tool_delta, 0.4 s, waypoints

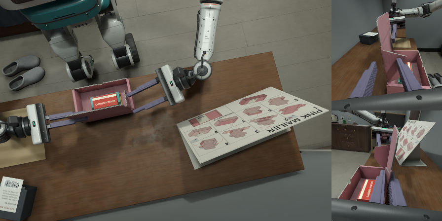R -281 848 114, 94 26 23, 22 6 -97, 9. L -109 846 160, -89 28 -36, -39 -7 92, 49. Camera 997, 0 99 15, 100 0 0

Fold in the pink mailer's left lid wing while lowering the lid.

R497480501491500471491 L494523502507505529501
